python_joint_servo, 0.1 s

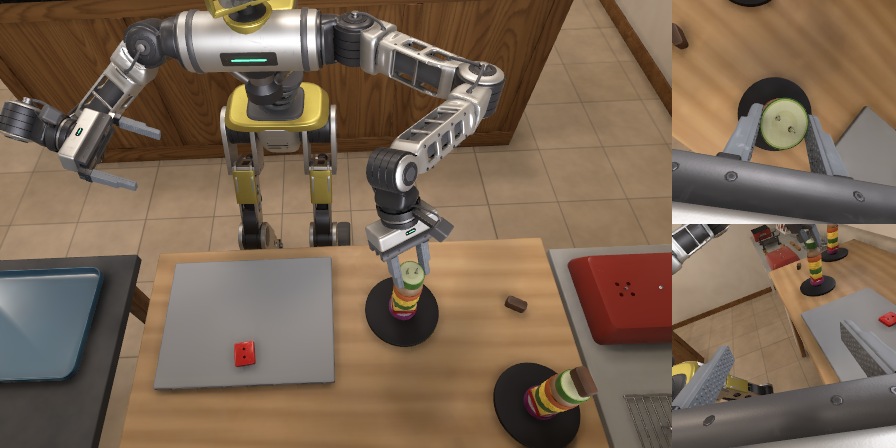R joints 26 47 9 122 -62 85 -29, 355 -176 1124, 12 93 -34, 99 -14 -4, 110. L joints 98 52 -86 92 -109 91 69, 552 317 1042, 38 21 -90, 50 -87 0, 43. Torso joints 397. Camera 881 213 1732, -53 -3 -85, -2 100 -3
right.servo_j([0.448, 0.816, 0.150, 2.124, -1.090, 1.489, -0.501])
right.gripper.move(0.110)
left.servo_j([1.705, 0.907, -1.501, 1.610, -1.897, 1.581, 1.198])
left.gripper.move(0.043)
torso.move(0.397)

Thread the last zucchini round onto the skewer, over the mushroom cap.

right.servo_j([0.453, 0.816, 0.146, 2.122, -1.091, 1.488, -0.499])
left.servo_j([1.680, 0.911, -1.511, 1.612, -1.906, 1.561, 1.203])
left.gripper.move(0.038)
